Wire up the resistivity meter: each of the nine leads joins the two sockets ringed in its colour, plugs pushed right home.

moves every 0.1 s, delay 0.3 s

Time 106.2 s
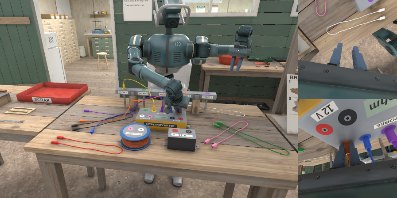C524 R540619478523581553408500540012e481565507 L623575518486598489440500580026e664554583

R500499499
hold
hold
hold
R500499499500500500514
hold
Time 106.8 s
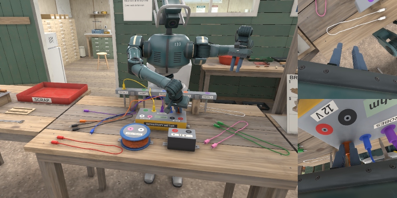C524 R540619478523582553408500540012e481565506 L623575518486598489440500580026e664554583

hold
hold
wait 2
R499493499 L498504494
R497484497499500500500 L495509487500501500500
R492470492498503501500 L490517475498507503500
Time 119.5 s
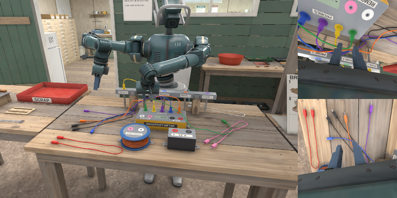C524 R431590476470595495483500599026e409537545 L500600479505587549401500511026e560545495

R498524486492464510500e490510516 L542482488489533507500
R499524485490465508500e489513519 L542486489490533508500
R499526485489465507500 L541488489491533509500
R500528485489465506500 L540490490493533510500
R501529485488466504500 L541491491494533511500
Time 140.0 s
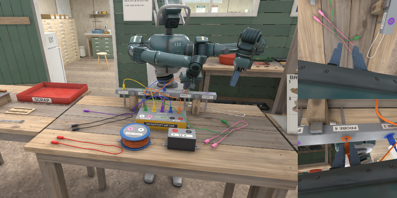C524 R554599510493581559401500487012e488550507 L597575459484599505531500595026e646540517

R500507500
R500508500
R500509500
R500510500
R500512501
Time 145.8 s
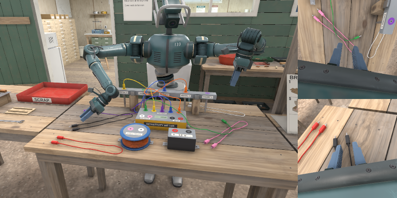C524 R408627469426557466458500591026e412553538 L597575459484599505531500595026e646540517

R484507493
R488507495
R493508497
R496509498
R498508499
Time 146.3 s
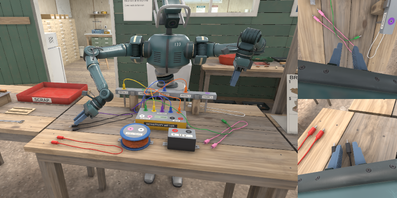C524 R400630465425557467459500591026e412555537 L597575459484599505531500595026e646540517

R499506500
R500504500
hold
hold
R500501500500500500474
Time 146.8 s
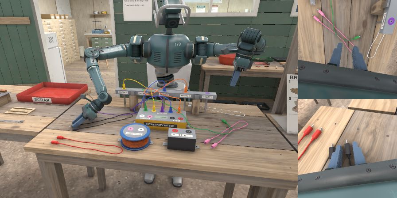C524 R399634464425556466459500591026e413557536 L597575460484599505531500595026e646540517

hold
hold
hold
hold
hold
hold
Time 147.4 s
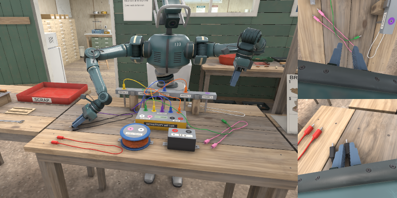C524 R399634464425556466459500591012e413557536 L597575459484599505531500595026e646540517

hold
R500494500
R503485499e498489502
R515473494500499500500e501485499
R529465490e505482494
R541466486500499500500e511485487
R548471484500498500500e518487480
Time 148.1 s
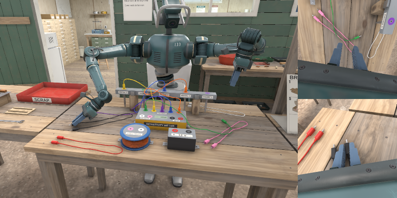C524 R401628464425557466458500591012e412554537 L596575460484599506531500595026e646540517

R552476483500497500500
R554478483500497500500
R555481484500497500500
R555483483500497499500
R555486483502497495500e532493477
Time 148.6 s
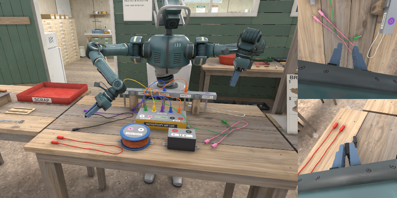C524 R427613456427557463455500589012e422548526 L597575460484599506531500595026e646541517

R557488484506497490500
R557490487510496483500
R557493489513496477500
R555494490514497474500
R555495491516497473500
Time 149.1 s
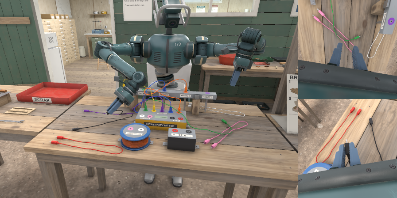C524 R458605448438570464450499586012e438545515 L597575459484599505531500595026e646540517

R555496493517497473500
R554496495517497473500
R554496497517497472500
R554498499518498473500
R555500503518498473500
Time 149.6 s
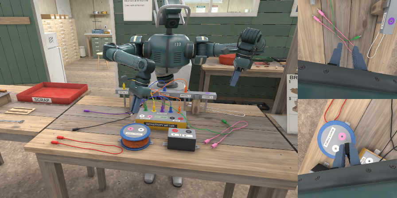C524 R488603444482598489444499583012e451548509 L597575459484599505531500595026e646540517

R555502508517498474500
R552508517517499476500
R547514526516499478500
R536518531513499483500
R523518531509500488500
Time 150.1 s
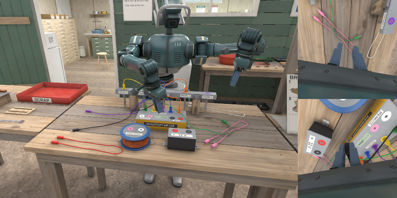C524 R517604448530593522441500581012e471556506 L597575459484599505531500595026e646540517

R513514524
R506509515
R502504508500500500500
R500502502
hold
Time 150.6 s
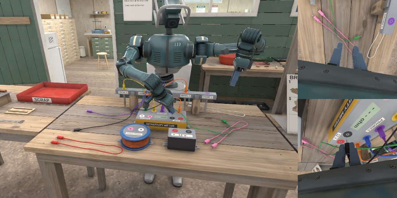C524 R529611461546582534440500580012e465567507 L596575459484599505531500595026e646540517

R500500500
hold
R500502500
R500505500
R500506501
R500506500
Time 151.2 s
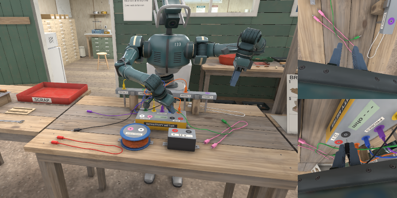C524 R529612462546582534440500580012e464568507 L597575459484599505531500595026e646540517

R500506500
R500506500
R500506500
R500506500
R500506500
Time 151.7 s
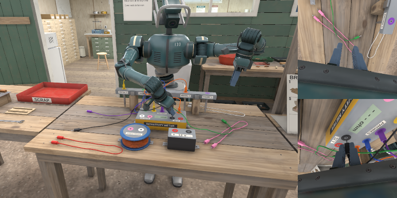C524 R529615462546582534440500580012e464569508 L597575459484599505531500595026e646540517

R500507500
R500508500
R500509500
R500509500
R500511500
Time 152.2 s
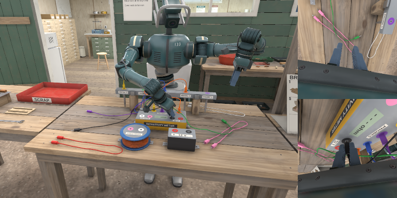C524 R529617462546582534440500580012e465570508 L597575460484599505531500595026e646540517

R500513500
R500515500
hold
hold
hold
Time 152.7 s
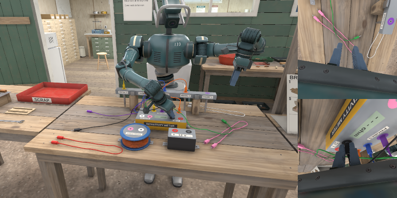C524 R529618462547581535440501580012e465571508 L596575460484599505531500595026e646540517

R500505500
R500500500
R500499500500500501500
hold
hold
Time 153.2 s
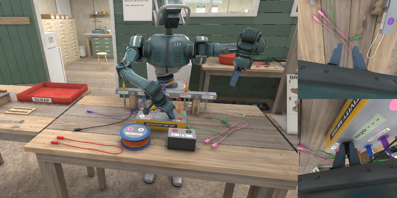C524 R529619462547581534440500580012e465571508 L597575460484599505531500595026e646540517

hold
R500499500500500500514
hold
hold
R500500500
hold
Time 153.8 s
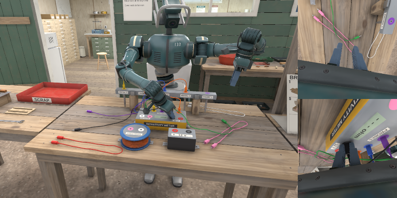C524 R529619462546582534440500580018e465571508 L597575459484599505531500595026e646540517

hold
R498493499500500500513
R495483497500500501500
R485469493498501503500
R475461490495502506500
R459466488492504511500
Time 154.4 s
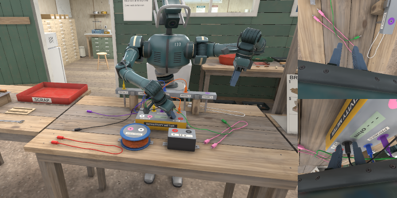C524 R529617462546582534440500580035e464569508 L597575459484599505531500595026e646540517

R446477487490505515500
R438490486489506519500
R436500487488506521500
R435506488487506522500
R435509489487507524500
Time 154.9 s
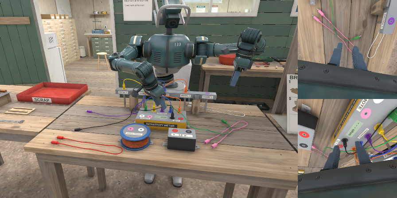C524 R508601456531593520446500584039e450556509 L597575459484599505531500595026e646540517

R436511490487508525500
R437512490488507526500
R436512491489507526500
R436512491490507526500
R437512491490507526500
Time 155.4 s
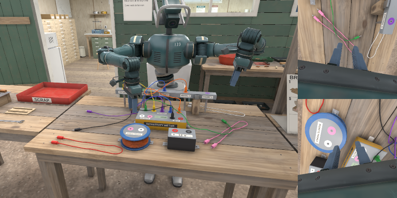C524 R474605449489599495457500590039e437551515 L597575459484599505531500595026e646540517

R438513492491507526500
R437514493492507525500
R436515493493507523500
R437517493495506521500
R440519494496504518500
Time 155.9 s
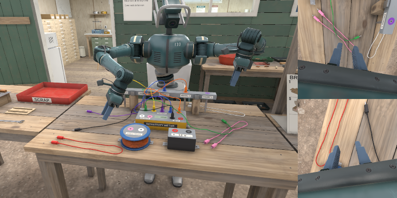C524 R439612444443580482470500595039e432553518 L597575460484599505531500595026e646540517

R448521495497503511500
R459522496499501505500
R475520497500500502500
R488516498
R496509499
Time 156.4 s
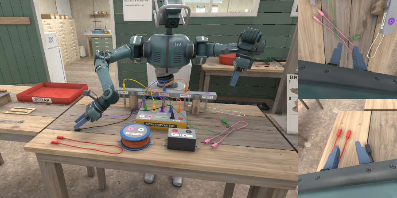C524 R408621441420558483479500598039e433562518 L597575459484599505531500595026e646540517

hold
hold
hold
R495502499
R490504499
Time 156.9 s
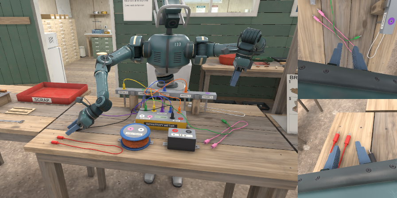C524 R403626440420557482478500598039e434565518 L597575459484599505531500595026e646540517

R485507498
R481507497
R483507497
R487507498
R493508498
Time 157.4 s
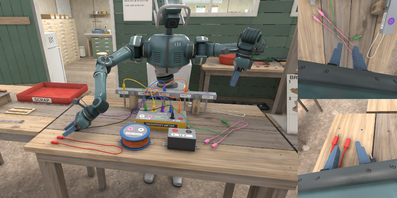C524 R397629439420557483478500598039e435567518 L597575459484599505531500595026e646540517

R497509499
R499509499
R498506499
R499503500
hold
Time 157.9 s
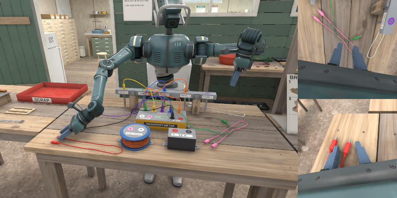C524 R393633438420557483478500598039e438571517 L597575459484599505531500595026e646540517

hold
R500502500500500500461
hold
hold
hold
hold
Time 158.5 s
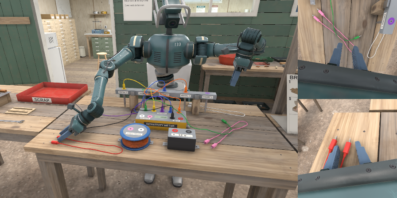C524 R393634438420557482478500598031e439572517 L597575459484599505531500595026e646540517

hold
hold
hold
R500494501
R504485501
R516472498500496498500e483472504
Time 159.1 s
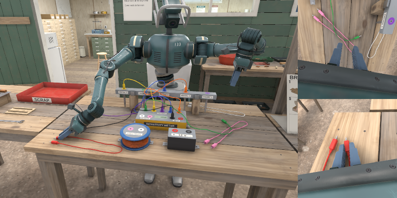C524 R393634438420557482478500598012e438572517 L597575460484599505531500595026e646540517

R531465495501491496500
R542466494503483493500
R550472492504475490500
R551477492505470488500
R551480492507468488500
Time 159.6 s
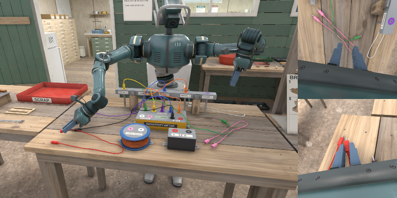C524 R405620436426562473465499594012e429558520 L597575459484599506531500595026e646540517

R551483493509466489500
R550485495510465490500
R548486496512465491500
R546488497513465493500e503492498
R545488498513465495500e508493493
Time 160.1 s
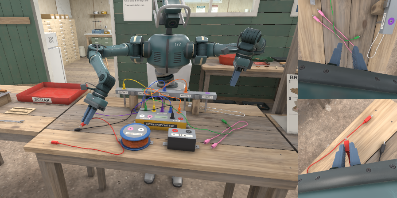C524 R432610433465579450418500558012e420549528 L597575459484599506531500595026e646540517

R544489499514465497500
R542489501514465499500
R541490502515464500500
R539491502514464502500
R539491503514464504500
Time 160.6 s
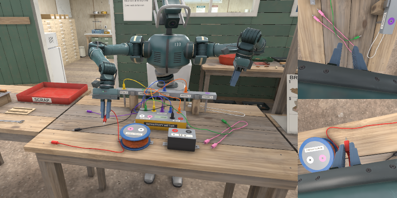C524 R456604433501593462400500497012e426546523 L597575459484599505531500595026e646540517

R537491503513464507500
R536492503512464509500
R536492503510464510500
R535492502509464511500
R534492502508465512500
